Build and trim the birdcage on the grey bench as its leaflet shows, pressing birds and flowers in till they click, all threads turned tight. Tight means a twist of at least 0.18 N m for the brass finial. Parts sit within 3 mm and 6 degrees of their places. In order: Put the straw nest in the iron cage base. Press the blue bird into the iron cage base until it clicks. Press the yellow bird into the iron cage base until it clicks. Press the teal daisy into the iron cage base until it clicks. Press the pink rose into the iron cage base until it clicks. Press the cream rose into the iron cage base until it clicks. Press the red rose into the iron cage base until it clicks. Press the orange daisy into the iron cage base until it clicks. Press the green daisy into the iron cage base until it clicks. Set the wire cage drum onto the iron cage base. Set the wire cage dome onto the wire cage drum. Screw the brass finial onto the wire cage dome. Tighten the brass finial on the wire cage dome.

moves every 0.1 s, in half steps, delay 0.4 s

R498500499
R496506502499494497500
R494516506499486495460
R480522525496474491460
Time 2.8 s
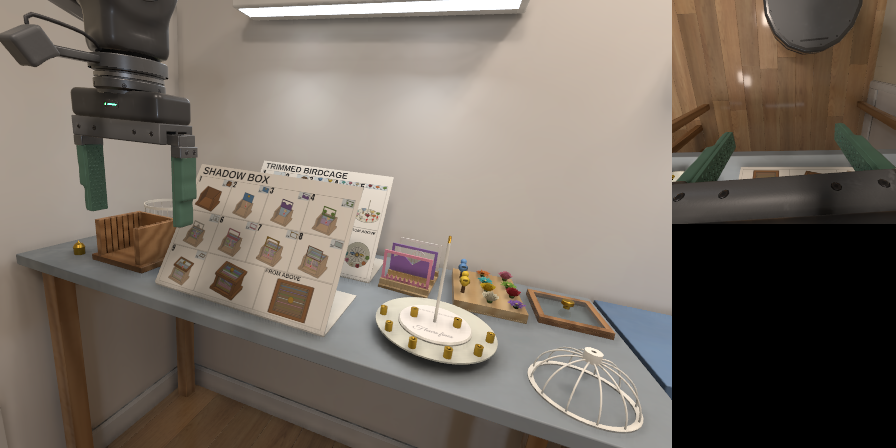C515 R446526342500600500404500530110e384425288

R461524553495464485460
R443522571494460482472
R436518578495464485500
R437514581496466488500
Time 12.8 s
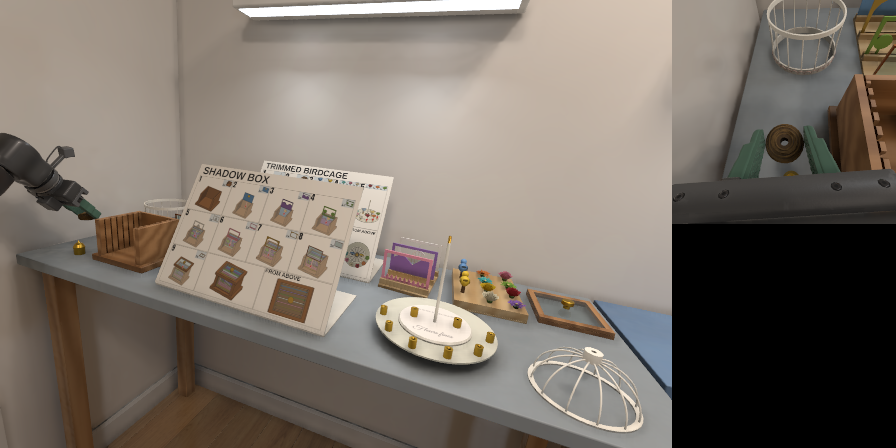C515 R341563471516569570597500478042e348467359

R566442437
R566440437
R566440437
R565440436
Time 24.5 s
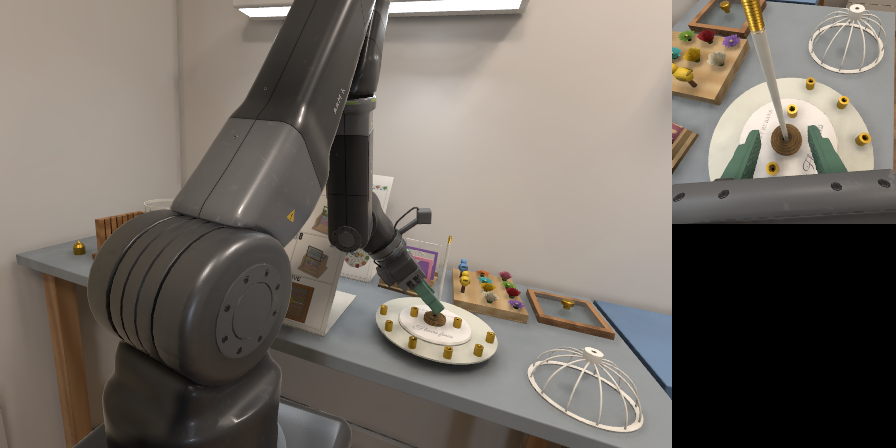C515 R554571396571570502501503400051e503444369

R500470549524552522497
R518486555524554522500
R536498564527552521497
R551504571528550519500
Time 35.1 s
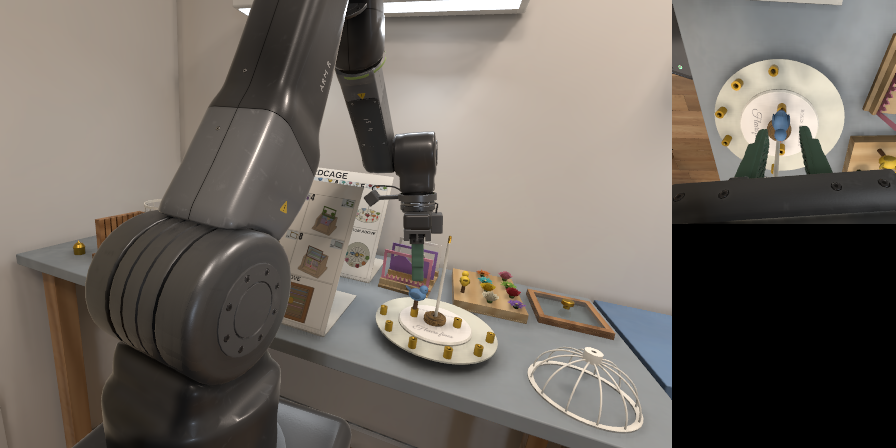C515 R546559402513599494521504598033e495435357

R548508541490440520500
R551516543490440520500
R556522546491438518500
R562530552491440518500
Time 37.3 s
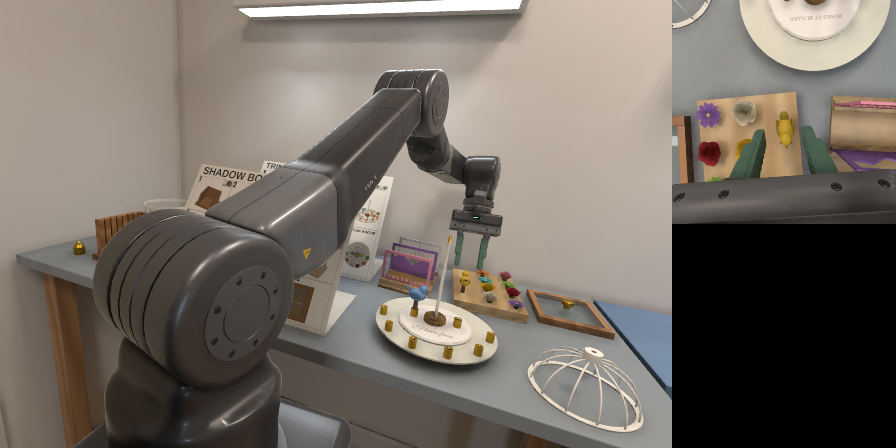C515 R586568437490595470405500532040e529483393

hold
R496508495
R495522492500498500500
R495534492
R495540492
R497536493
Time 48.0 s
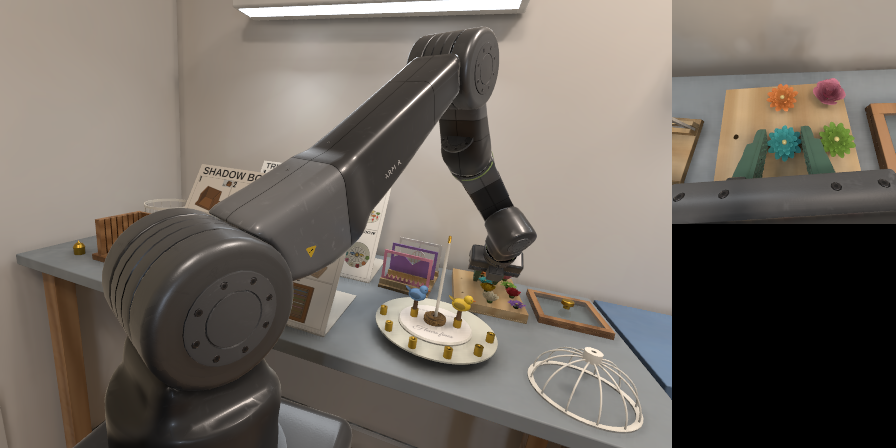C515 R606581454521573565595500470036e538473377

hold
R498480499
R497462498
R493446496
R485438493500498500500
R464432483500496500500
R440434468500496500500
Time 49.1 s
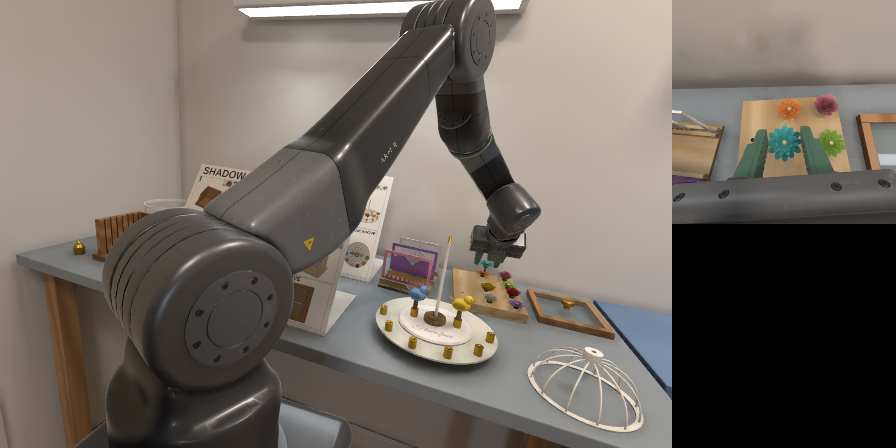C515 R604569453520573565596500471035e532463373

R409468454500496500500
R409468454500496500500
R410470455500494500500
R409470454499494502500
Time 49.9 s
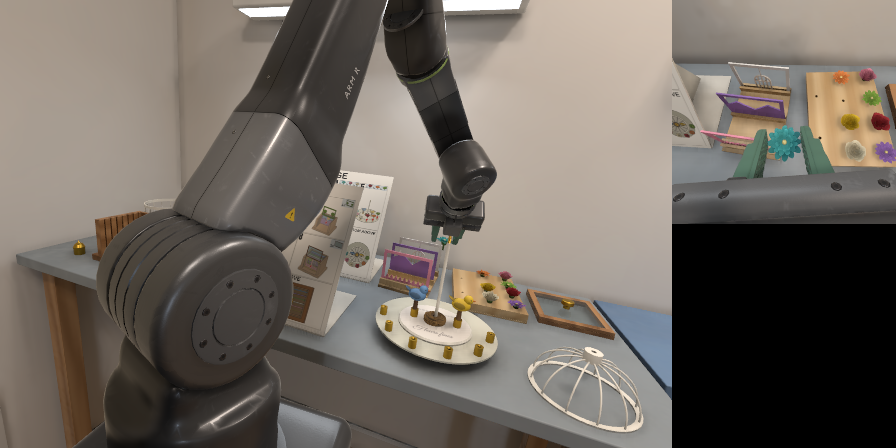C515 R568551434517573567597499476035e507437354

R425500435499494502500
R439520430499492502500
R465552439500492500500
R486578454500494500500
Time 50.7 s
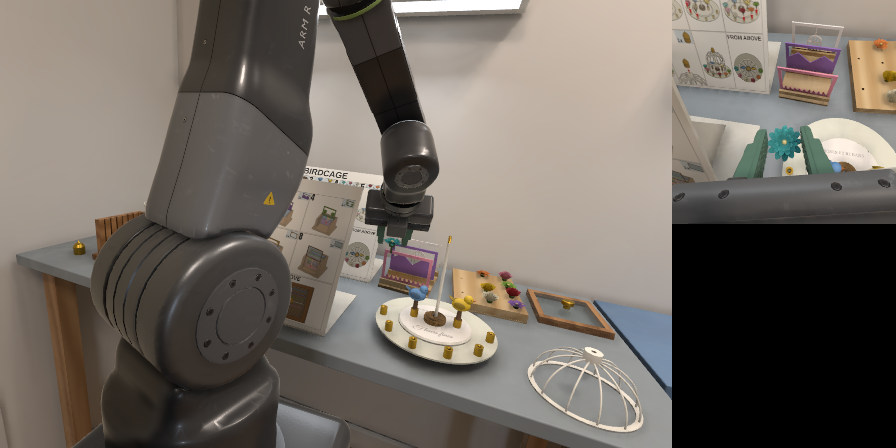C515 R533547410511573568599499484035e489427334

R498524496
R498506499
hold
hold
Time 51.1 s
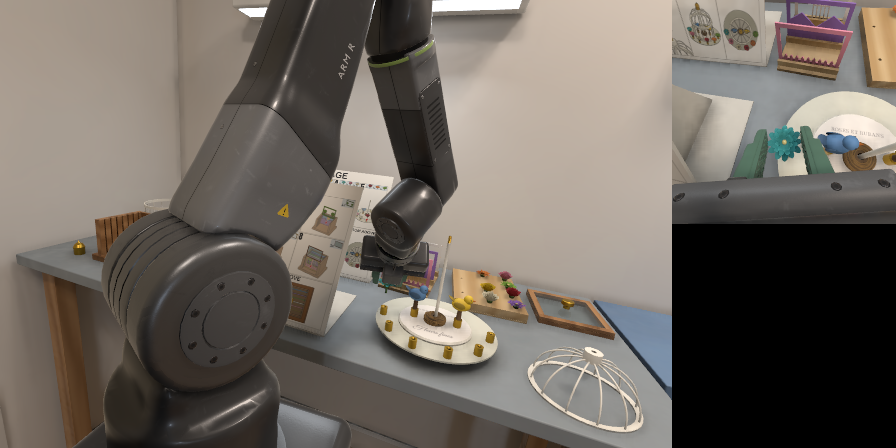C515 R532568405509573568599499487035e507434345

R497506498499500502504
R497512498
R498518499
R498520499
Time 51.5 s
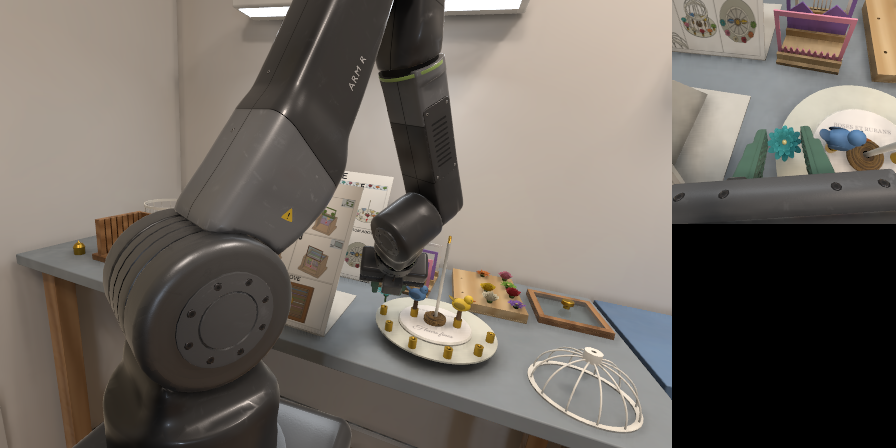C515 R532571404509573568599499487036e511436348

R498520499
R498520499
R498518499
R498518499
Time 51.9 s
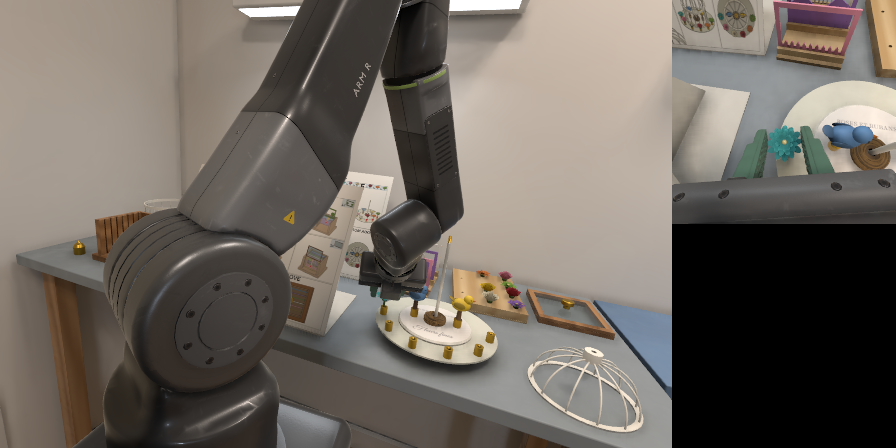C515 R532573404509573568599500487036e514438349

hold
R497516498
hold
hold
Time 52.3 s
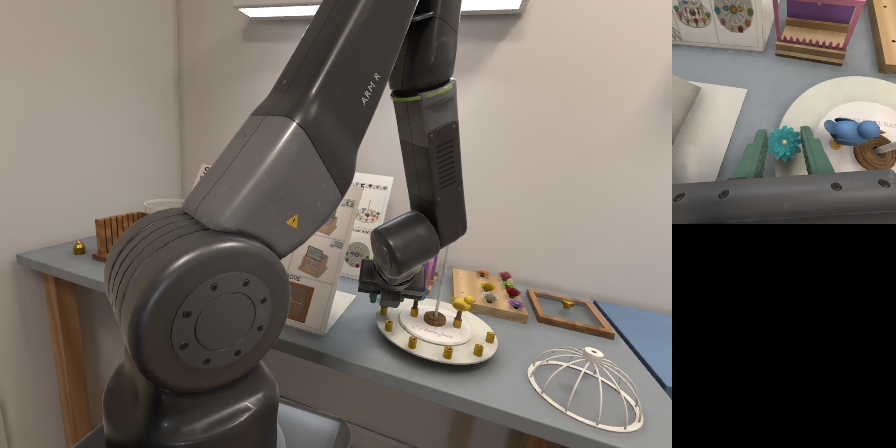C515 R532577404509572568599500487036e518441351

R497506498
R497498498
hold
hold
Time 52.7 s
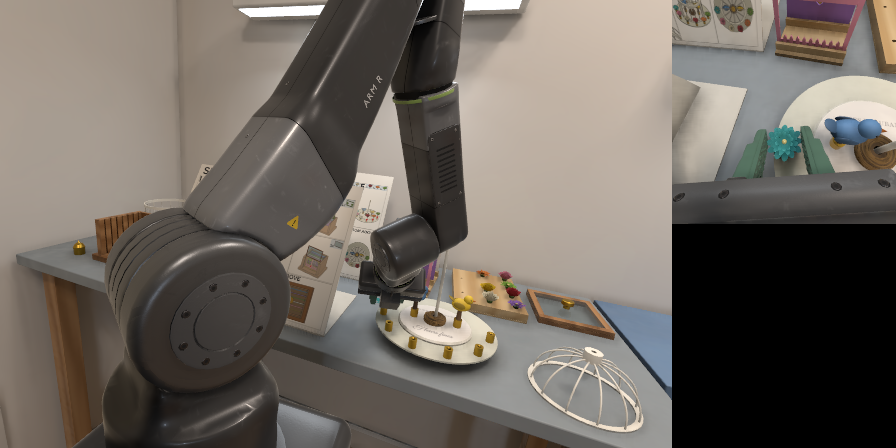C515 R532577404509572569599500487036e520442352

hold
R496496500
hold
R496494500
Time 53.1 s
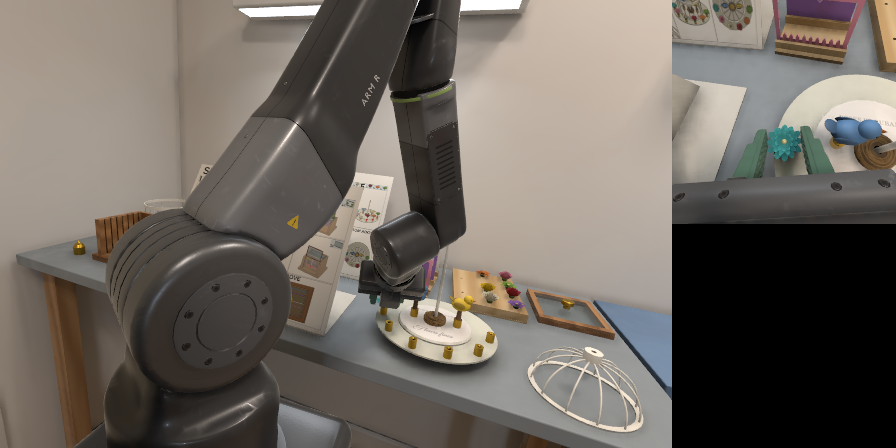C515 R532577404509573568599500487036e518441351

hold
hold
R497498498
R497500498500498500510
R497502498500498500508
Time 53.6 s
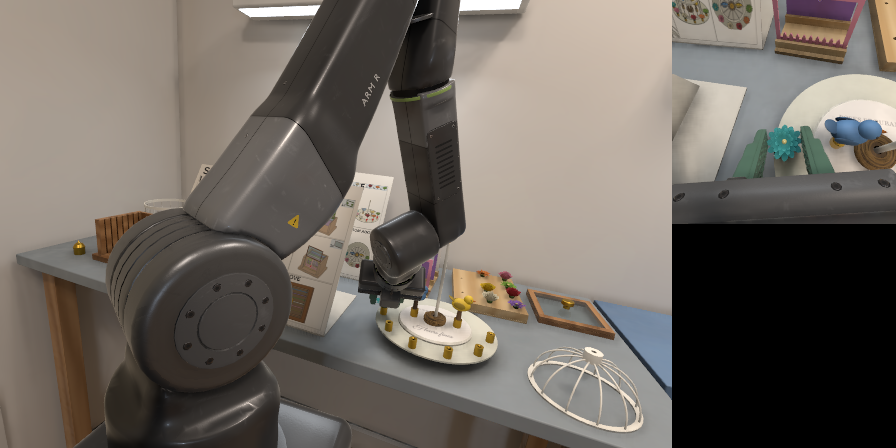C515 R532577404509573567599500487036e518441352

hold
hold
hold
hold
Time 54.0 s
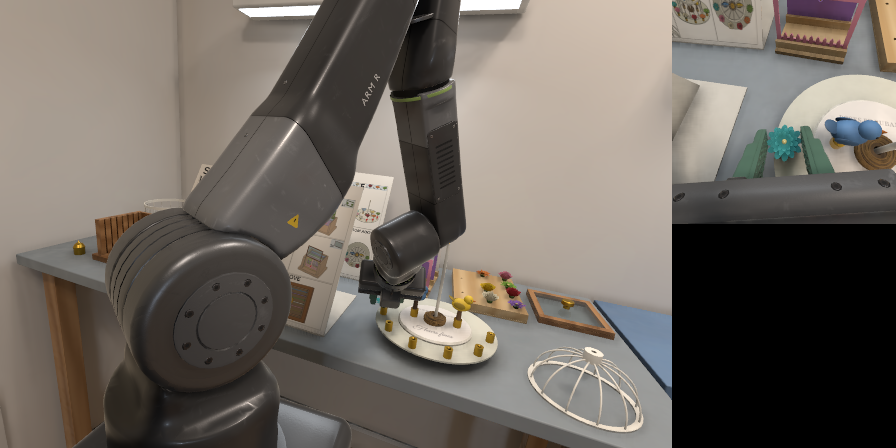C515 R532577404509573567599500488036e518441352

hold
hold
R497480493
R497458486
R495430478500502500500
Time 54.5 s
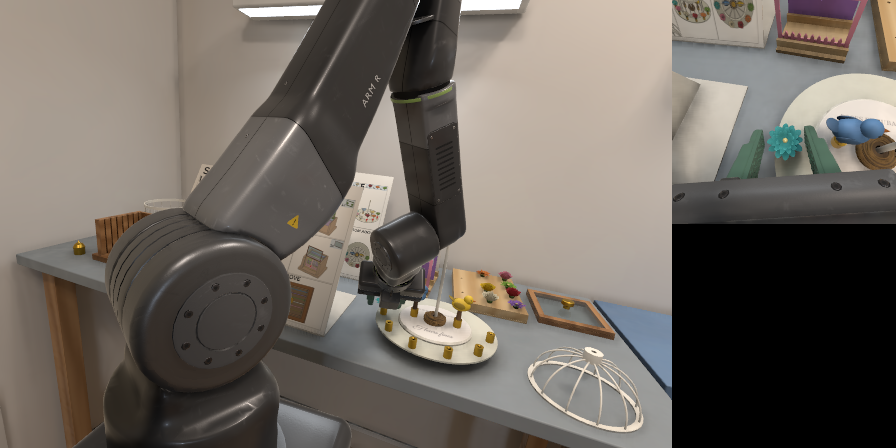C515 R532578404508573568599500488044e519441352

R495410481
R493404503498504499500
R494410529
R506428560500504500500
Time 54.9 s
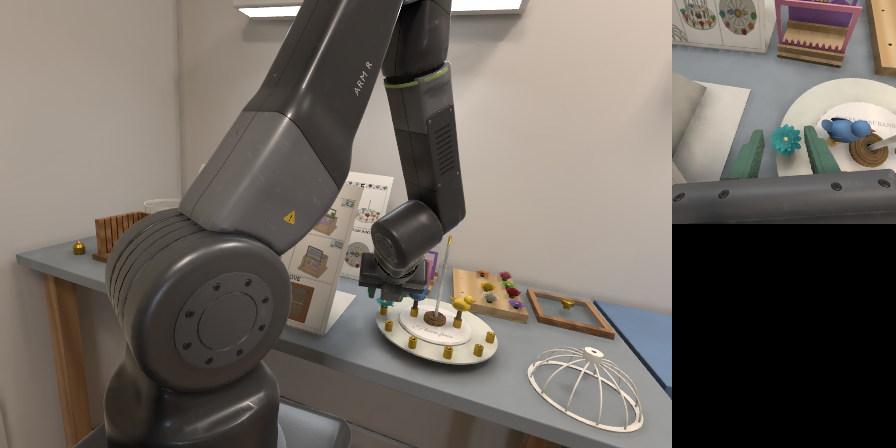C515 R531572402508573568599500488044e514438348

R520448578499506502500
R547468580497506501500
R571482572498506499500
R587496560500506500500
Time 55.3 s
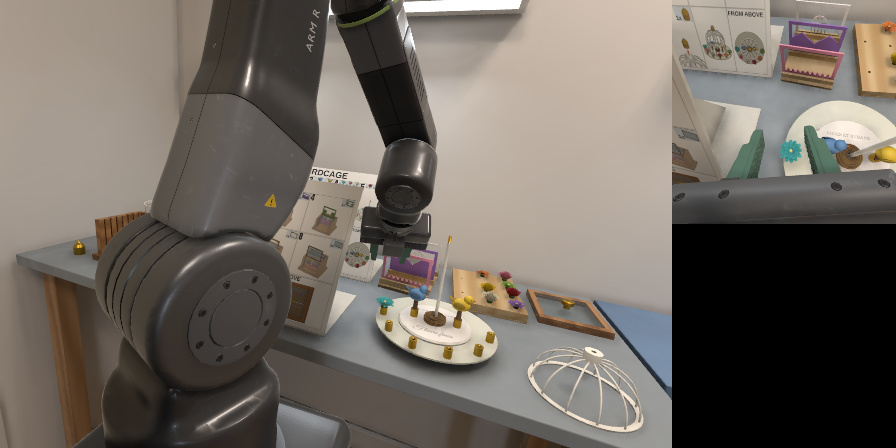C515 R531552405510573567599500486044e491427334

R593502552
R595506544500504500500
R597508541
R597508541501504498500
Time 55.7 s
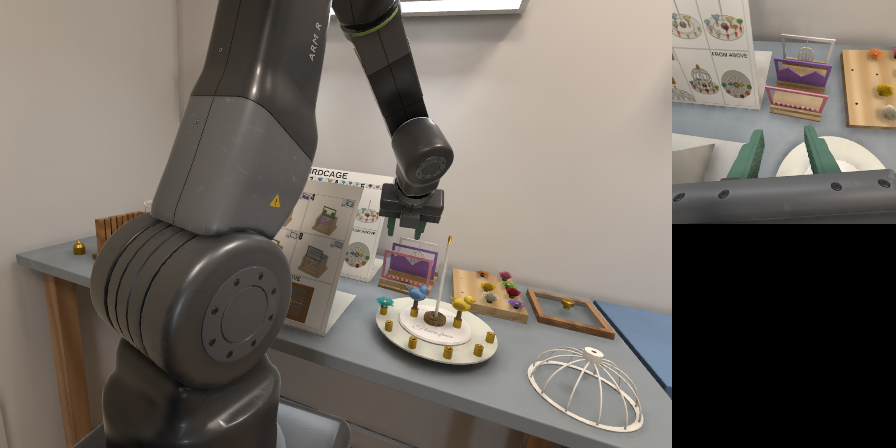C515 R543545422512575566598500482044e492429340

R598508539501504498500
R596508538500506500500
R596510538
R595510539501504498500
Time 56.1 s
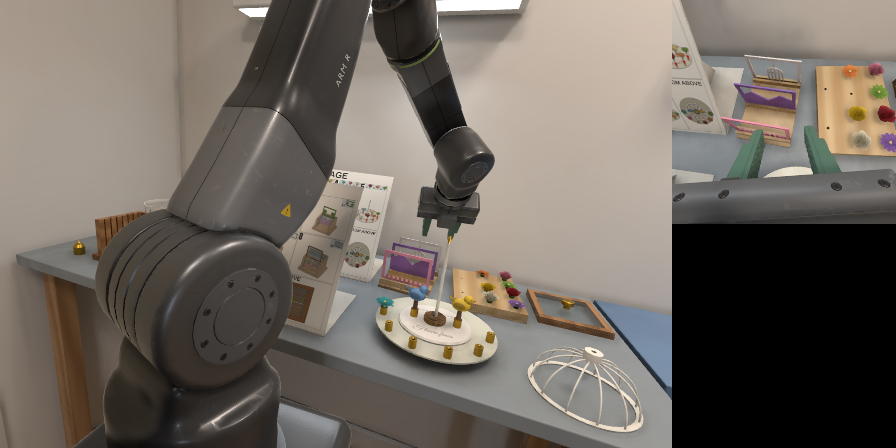C515 R565547432513575565598501480044e504435351

R595510539501504498500
R593512540498504499500
R593518540498504499500
R588532544501504498500
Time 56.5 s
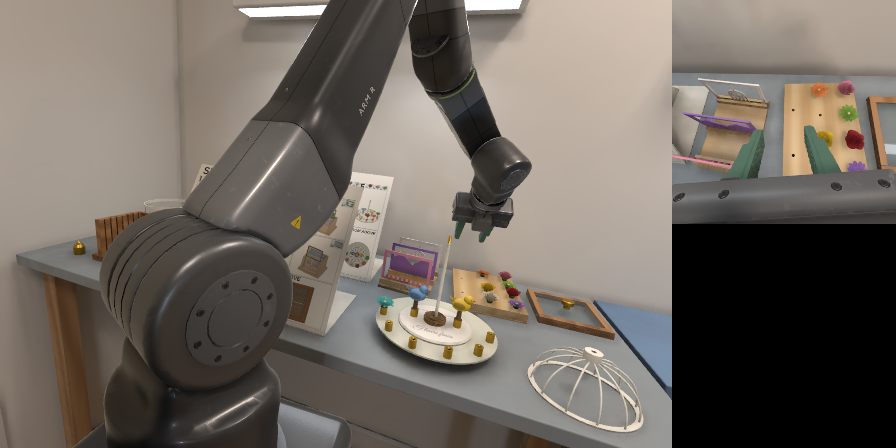C515 R587550440515575564597501477044e517444359

R581544545501504498500
R566558542500504500500
R550568537501504498500
R529562529501504498500
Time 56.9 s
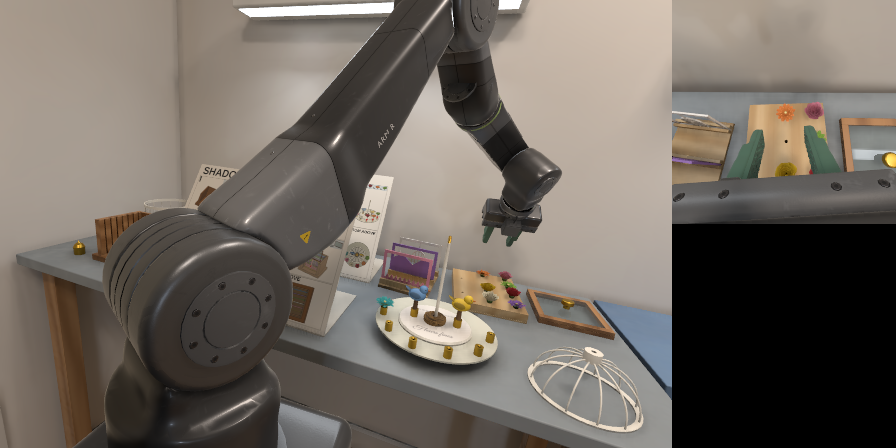C515 R608554449517576563597500474044e530457368

R512544519
R500522507
R497506501
hold
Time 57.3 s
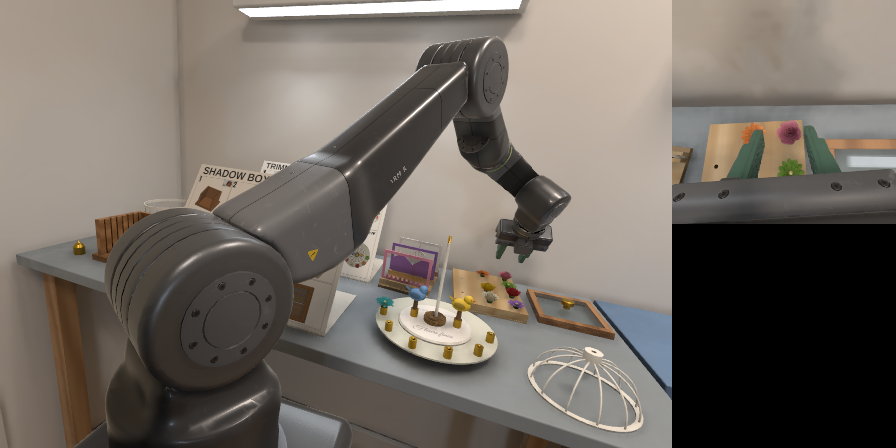C515 R621566457518576562596500472044e541475376

hold
R501514505
R504530509501502498500
R503538511
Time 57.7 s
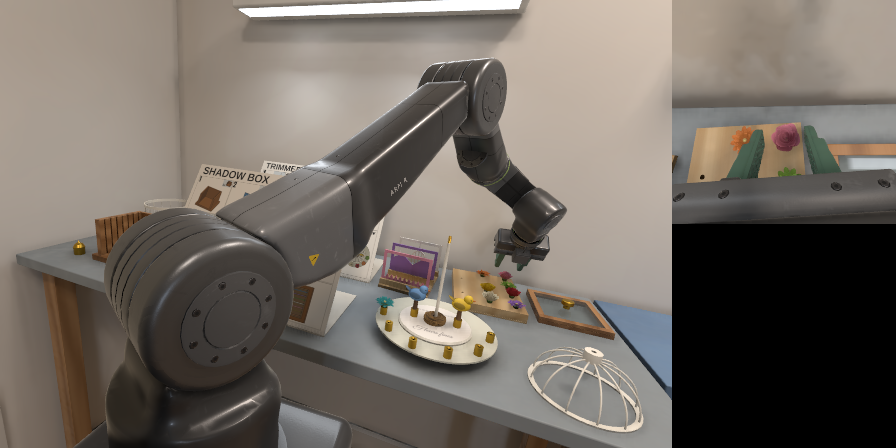C515 R623572460519576562596500471044e543481379

R501528510
R500516504
hold
hold
R498498499500500500497
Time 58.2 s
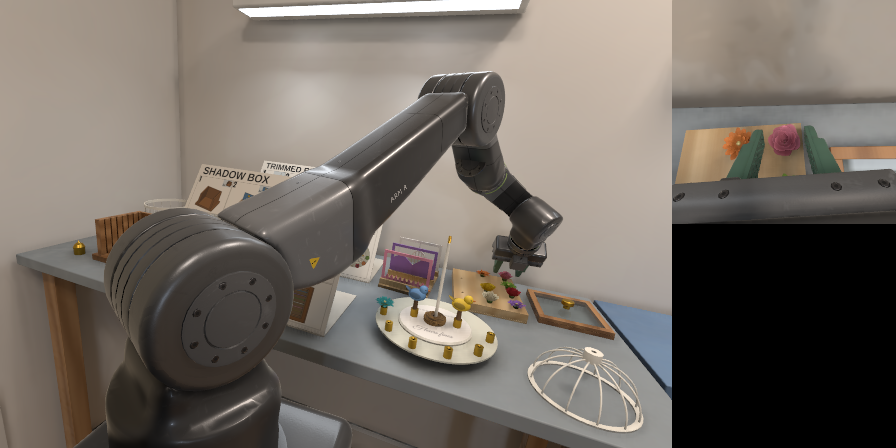C515 R624578462520576562595500470044e545486381

hold
hold
hold
hold
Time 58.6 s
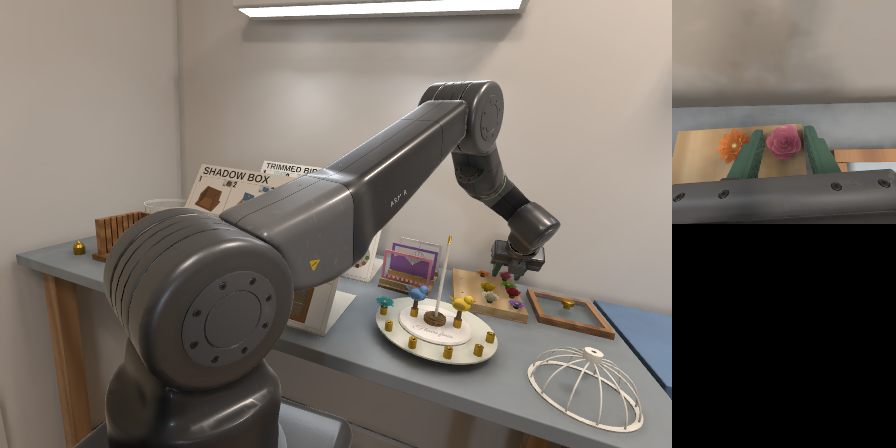C515 R624580463520575563595500470044e545488382

R497496498500500500497
hold
R498498499500500500497
hold
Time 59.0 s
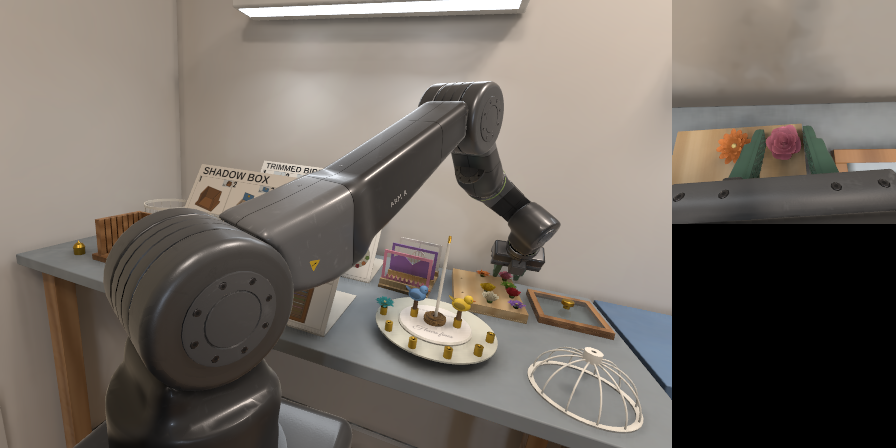C515 R624581463520576562595500470041e545488382

R498498499501500498497
hold
R497498498500500500497
hold
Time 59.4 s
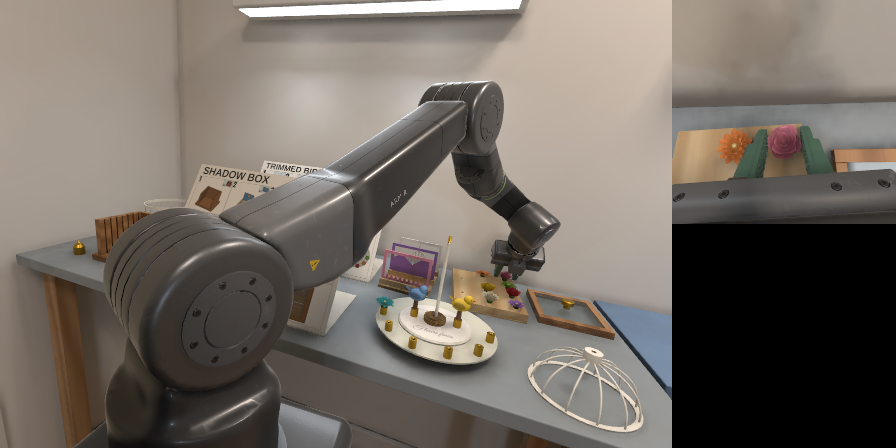C515 R624581463520576562595500470035e545488382

R498498499500500500497
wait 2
R498478499
R497458498
R491440492500498500500
R484434481
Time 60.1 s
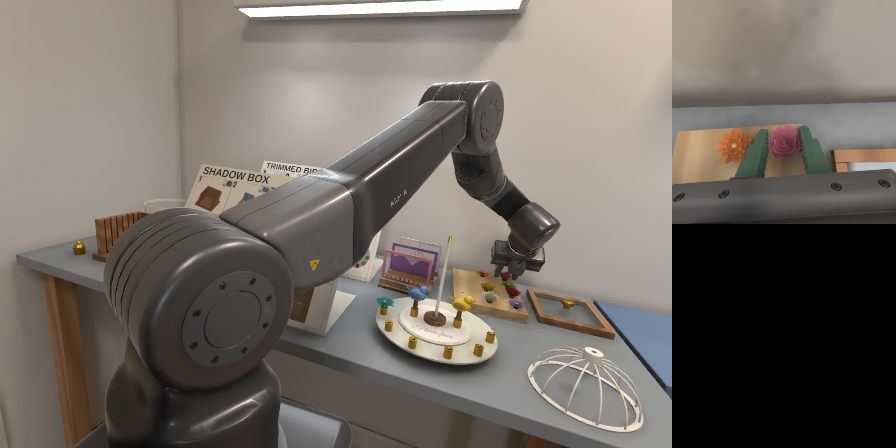C515 R624581463520575563595500470033e545488382

R469436455500498500500
R449448429500496500500
R439460416500496500500
R437474412500496500500
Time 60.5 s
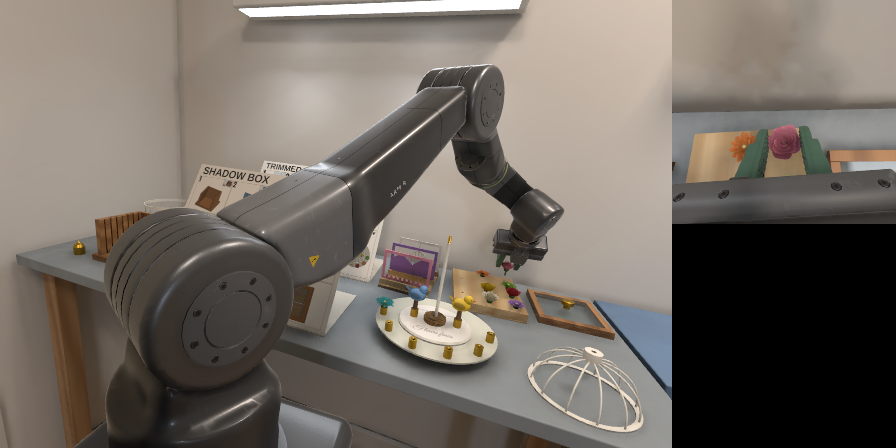C515 R623573462519575563596500470033e543483380

R435482411
R434486408500496500500
R434486408
R434488408499496502500
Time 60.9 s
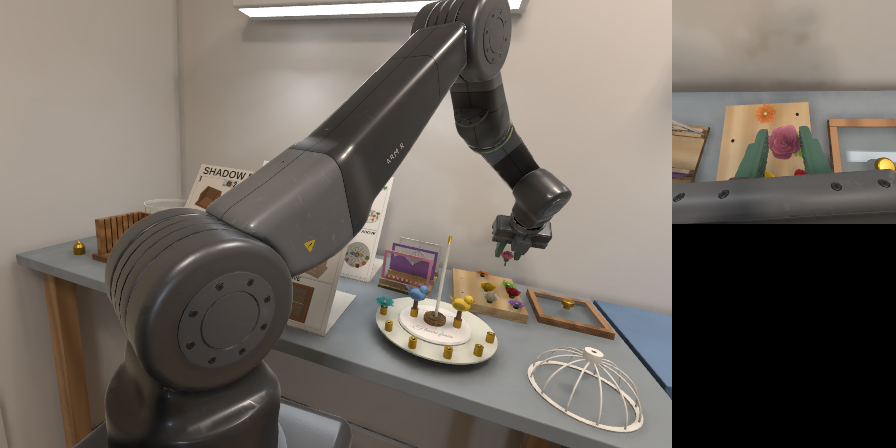C515 R614562449518575563596500472033e537465370

R434488408499494502500
R434488408
R434488408497496501500
R432488407497494501500
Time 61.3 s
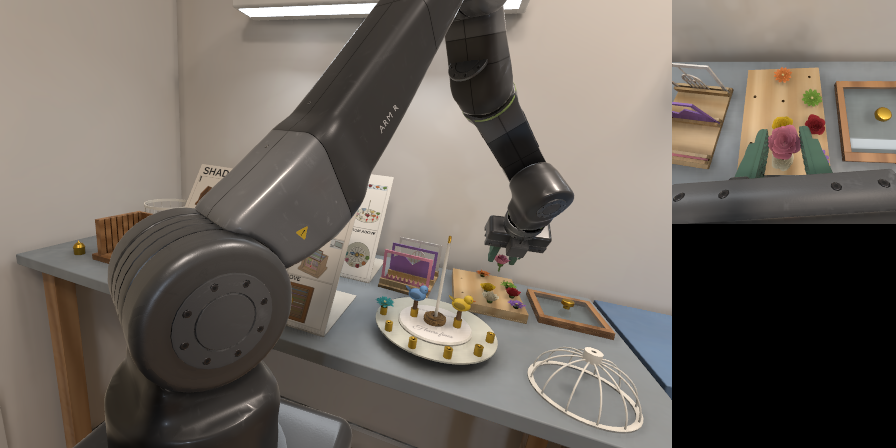C515 R598558427517575564597499475033e529450358

R432488407500494500500
R433488410500496500500
R427492416499496502500
R420496421499494502500
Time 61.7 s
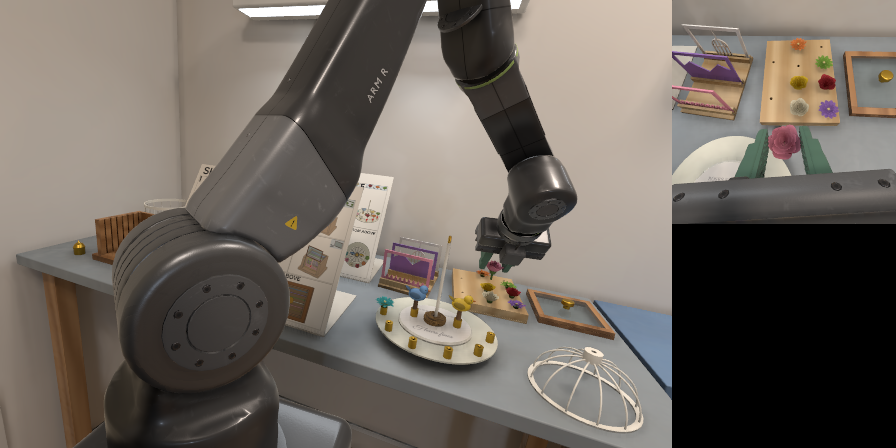C515 R584555407515575564598499478033e521440346

R410504436500494500500
R402512457500494500500
R399524490
R400534521499496502500
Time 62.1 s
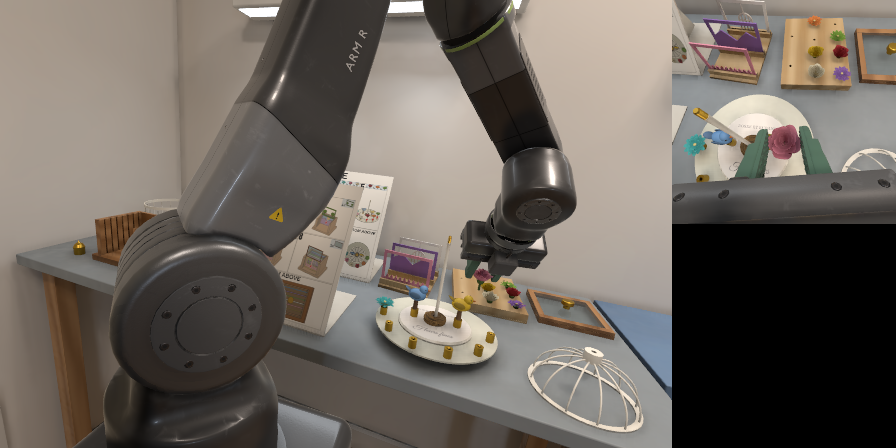C515 R568553388513575565598500481033e511433334

R409546538499494502500
R419552540
R445550529500498500500
R472542516500498500500
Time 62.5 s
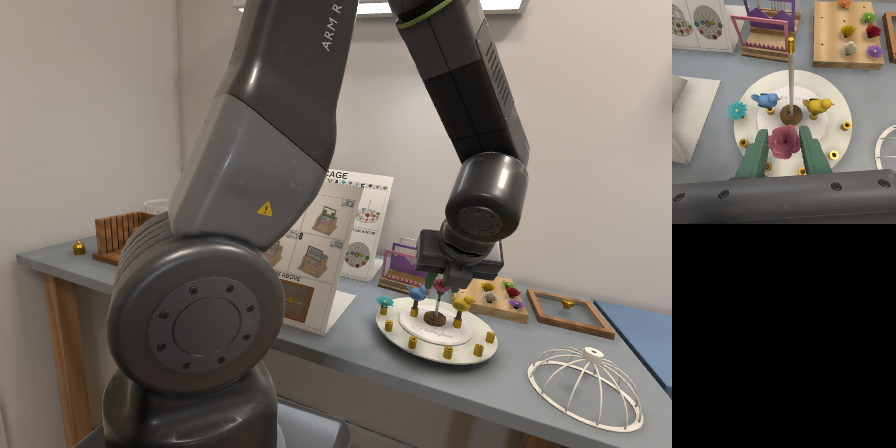C515 R547557382511575565599499484033e502429329

R490524505
R497508501
R497500501
hold
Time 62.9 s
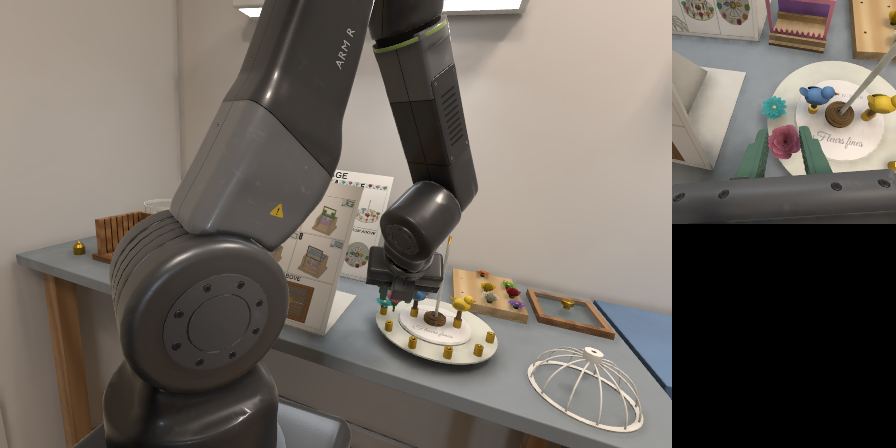C515 R533568389510576565599499486033e506431337

R498500499500500500504
R500506500
R500512500500498500500
R500518500
R498520499
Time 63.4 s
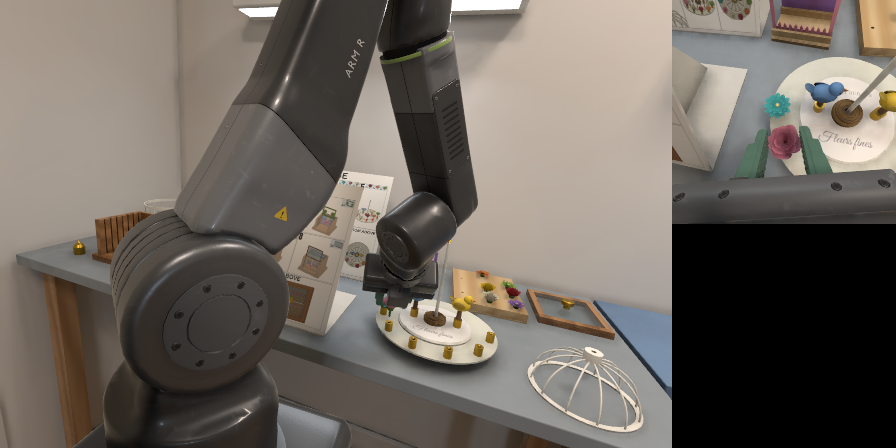C515 R532570390509575565599500487033e510433340

R498520499
R498520499
R498520499
R498518499
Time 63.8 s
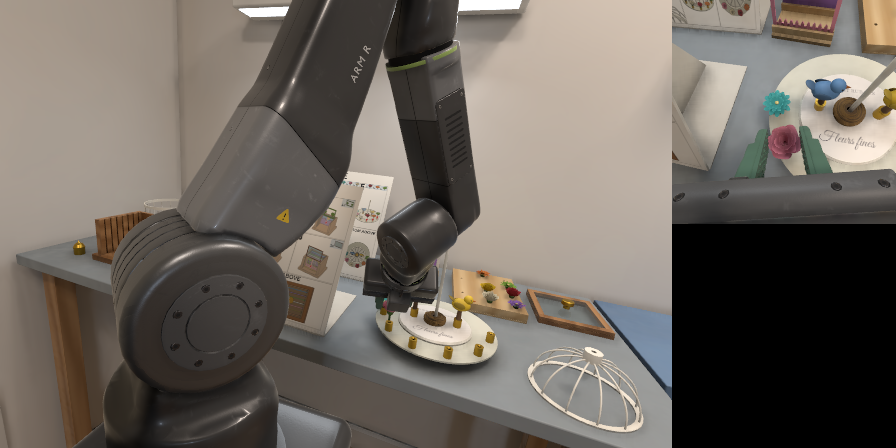C515 R532573390508576565599500488033e513435341

R497518501499500502500
hold
hold
hold
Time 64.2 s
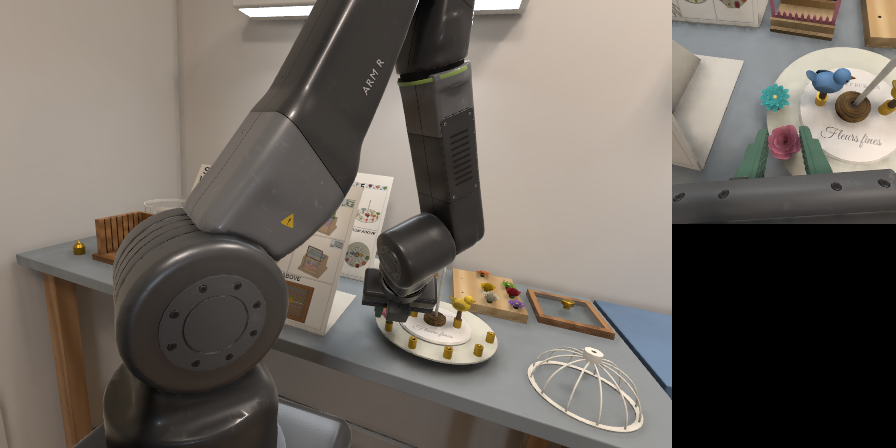C515 R532576390508575566599499488033e519438343

R497504501
R497498501
R497496501
hold
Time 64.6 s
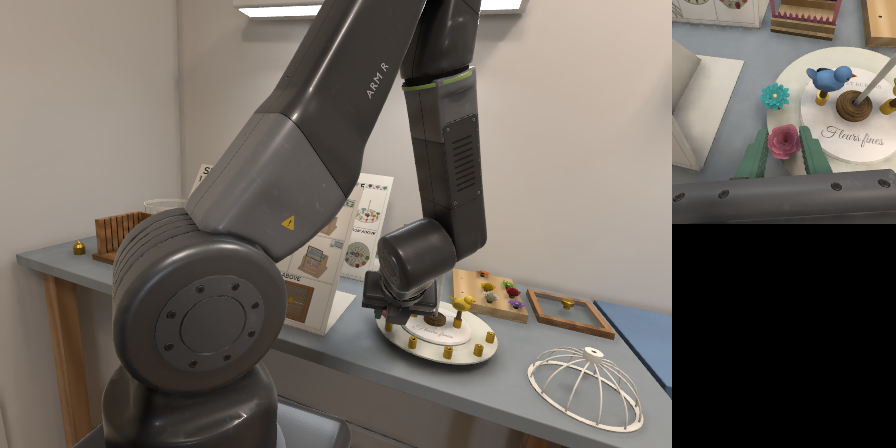C515 R532577390508574567599500488033e521439343

hold
R497498501
R497500501500500500510
hold
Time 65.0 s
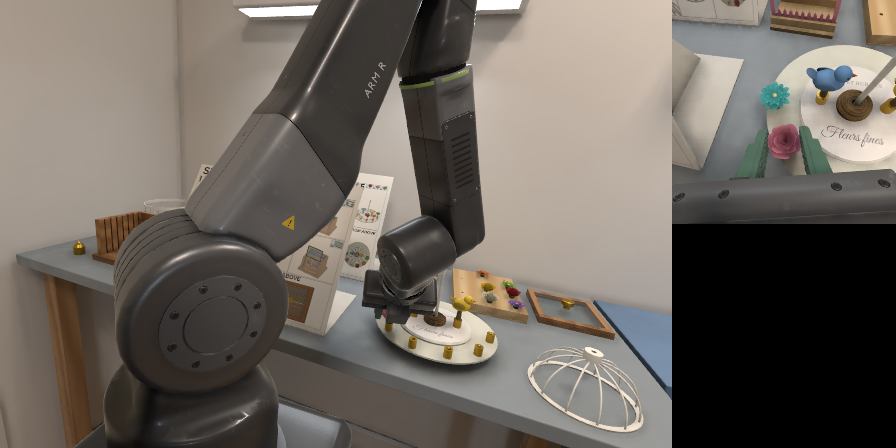C515 R532577390508575565599500488033e519439343

hold
hold
hold
R498500499
hold
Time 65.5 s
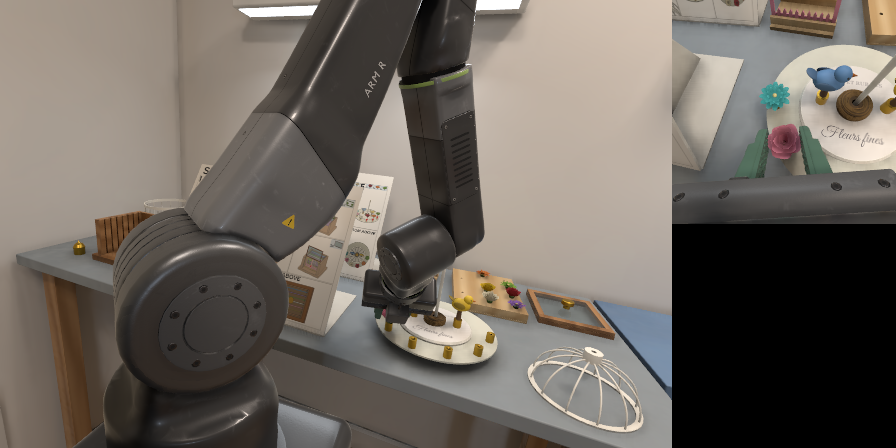C515 R532577390508575565599500488033e519439344

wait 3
R500500500
R500502500
hold
hold
R498498499
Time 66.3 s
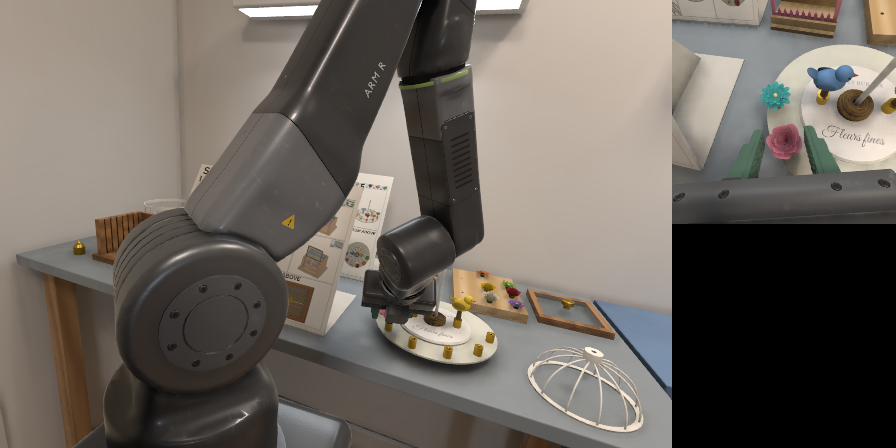C515 R532577390508575565599500488043e520439344

R498496496
R497484486
R498470476
R514450466501502498500
R536438464503504499503
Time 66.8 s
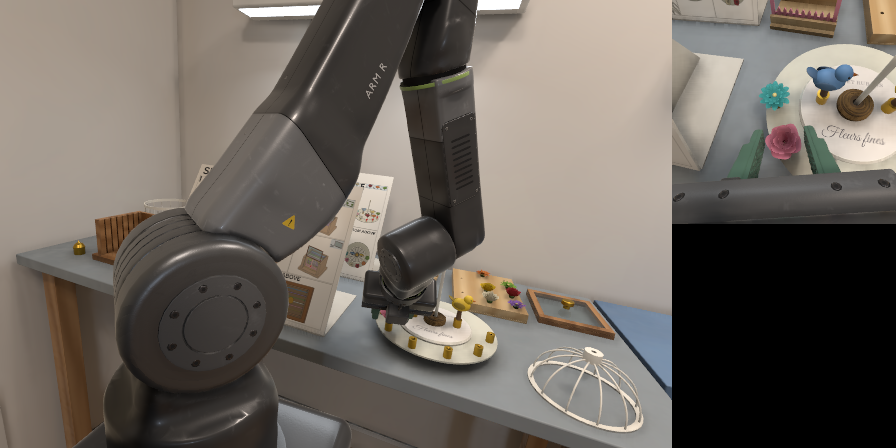C515 R532577390508575565599500488043e520439344

R564442476503506499500
R586454494503506499500
R598464508503506499500
R597470517503506499503
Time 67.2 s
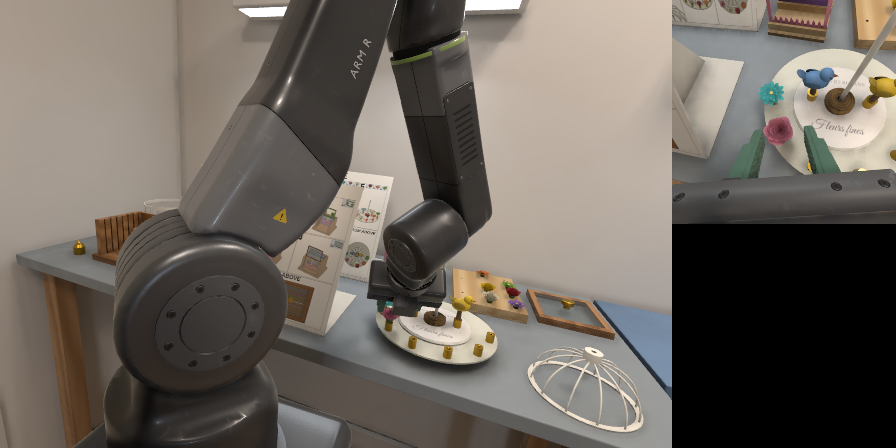C515 R533571385508575566599500487043e513434337

R597476526503506499503
R595484537504506498500
R589494550504506498500
R580504561504508498500
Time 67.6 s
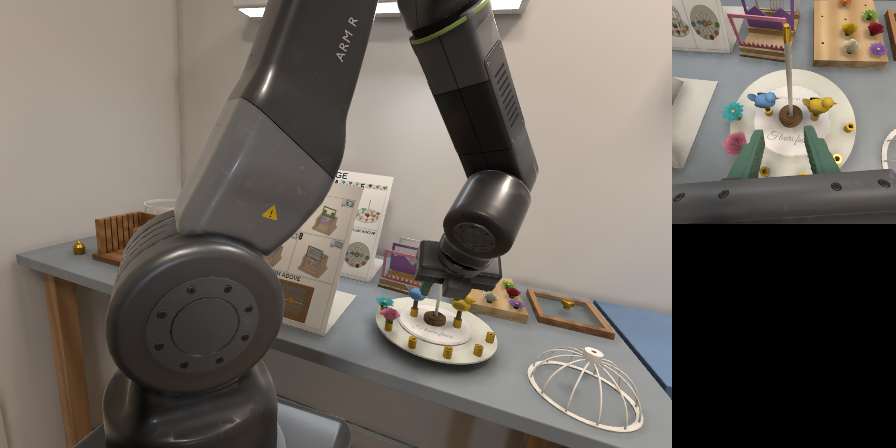C515 R553559383512573567598500483043e508431331

R568512572504508498500
R560518579504506498500
R552526583504506498500
R548530583
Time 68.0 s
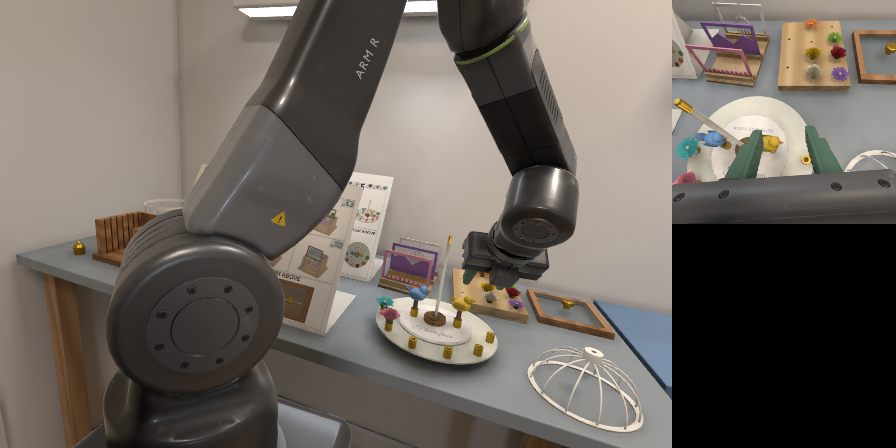C515 R574557392515571568598500479046e516435334

R543536583503504499500
R539540575504506498500
R526538553
R513530532503504499500
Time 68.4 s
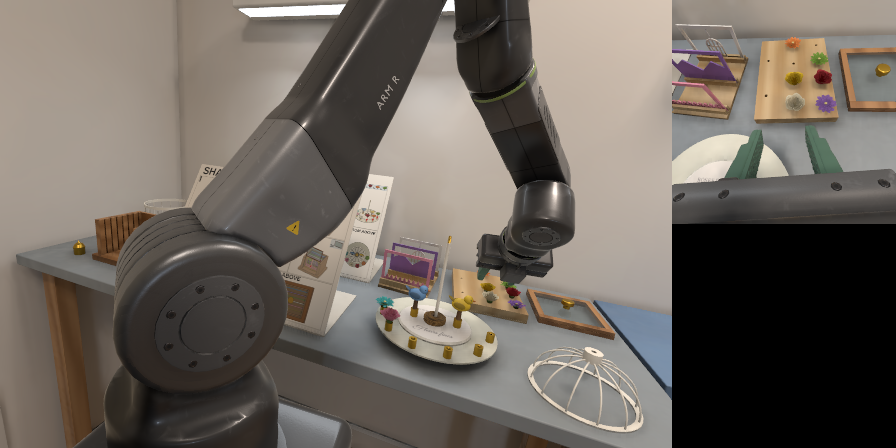C515 R588562409518570569597500474046e526442345

R503516514
hold
R498498499
hold
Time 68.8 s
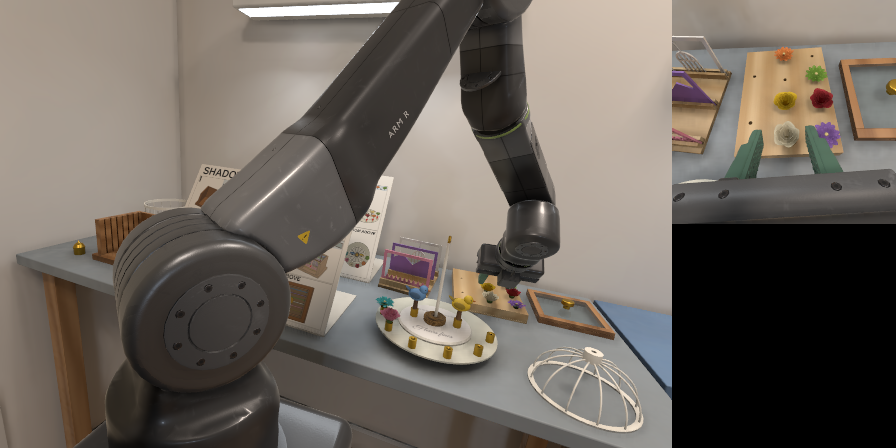C515 R595570422521569570596500472046e534453355

R497502501
R500518504
R504532509499500497500
R504536512
R500532512
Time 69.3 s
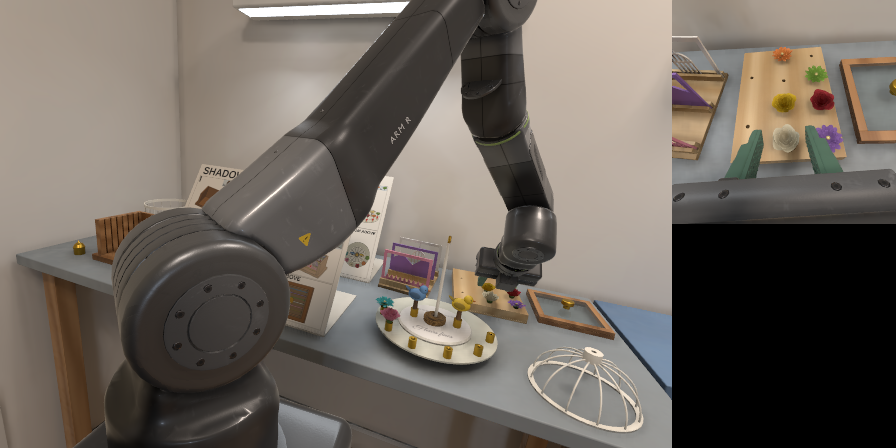C515 R596572424521568570596500470046e535455357

R499518506
hold
hold
R499498497500500500497
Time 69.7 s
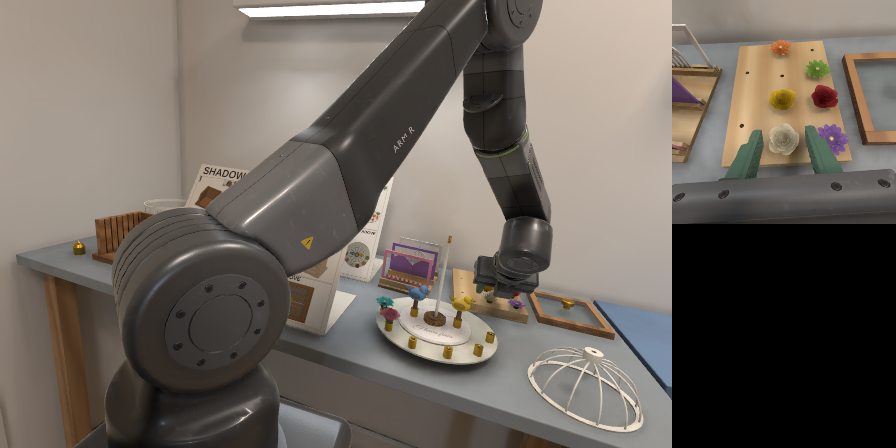C515 R597578426522568570596499471046e539459360

R498498499
hold
hold
R498498499500500500497
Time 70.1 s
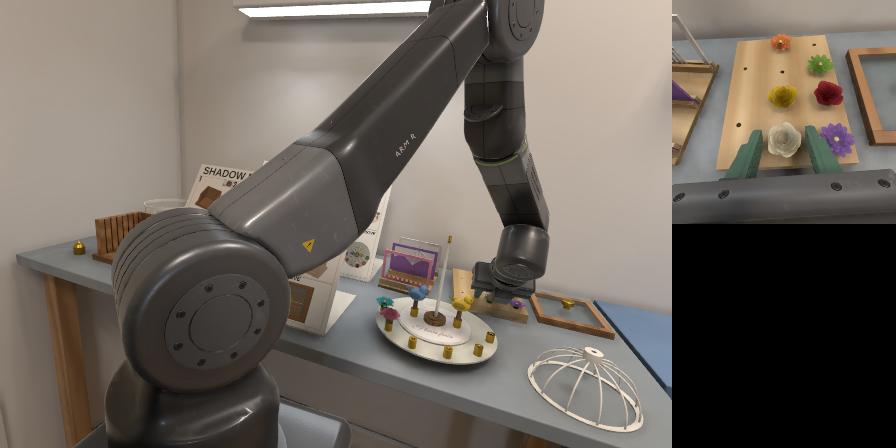C515 R597581427522568570596499471046e540461361

hold
R498498499500500500497
hold
R498498499500500500497
